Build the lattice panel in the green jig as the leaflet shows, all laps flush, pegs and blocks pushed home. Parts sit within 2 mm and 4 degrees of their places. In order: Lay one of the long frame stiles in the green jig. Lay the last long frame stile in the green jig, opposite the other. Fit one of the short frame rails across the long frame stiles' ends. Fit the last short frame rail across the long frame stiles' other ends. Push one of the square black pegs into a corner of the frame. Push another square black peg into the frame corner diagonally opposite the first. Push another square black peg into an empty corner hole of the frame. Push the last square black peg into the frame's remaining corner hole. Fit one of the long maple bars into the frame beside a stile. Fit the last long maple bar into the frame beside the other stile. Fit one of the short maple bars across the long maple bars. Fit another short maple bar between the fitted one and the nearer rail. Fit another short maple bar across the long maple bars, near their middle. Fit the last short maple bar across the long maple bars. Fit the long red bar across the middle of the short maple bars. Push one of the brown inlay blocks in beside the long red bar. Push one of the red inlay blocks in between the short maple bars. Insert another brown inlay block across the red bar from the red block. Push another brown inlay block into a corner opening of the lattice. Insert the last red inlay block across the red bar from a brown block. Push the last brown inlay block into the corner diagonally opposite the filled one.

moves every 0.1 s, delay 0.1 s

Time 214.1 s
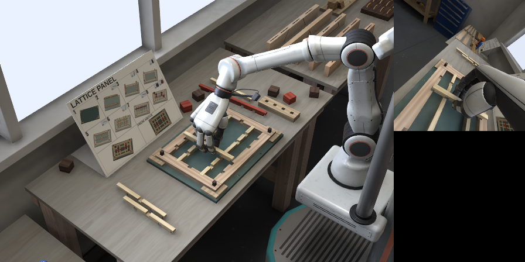C542 R512818580503600504434506425009t521550677i534580679m509581678r486561579l469560572e622715580

R501505500
R501504500t503515495
R501504500
R501504500
R501504501
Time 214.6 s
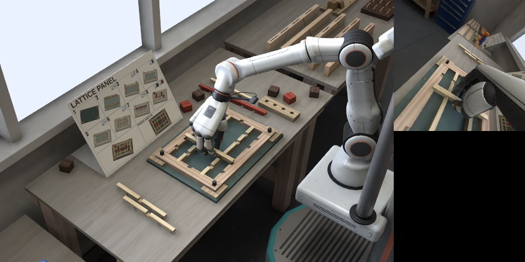C542 R513821580507599508434511425009t522550676i535580679m509581678r486561579l469560572e620715579

R501504500
R501504500501500500500
R501504500
R500502499
R499501497
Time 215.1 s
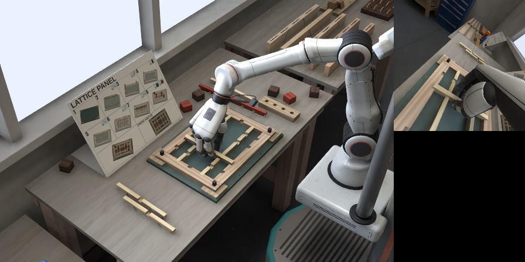C542 R512823580507599509434512426009t522551676i535580679m509581678r486561579l469560572e619716579

R499501497499500501500
R499501498498500502500
R501501500496500504500
R503502502494500505500
R503503503494500505500
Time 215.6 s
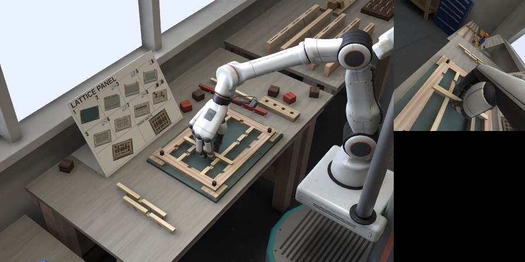C542 R512824579503600505434506425009t522550676i534579678m509581678r486561579l469560572e619716580

R502504502496500504500
hold
R501499501499501501500
hold
R501499500500500500500
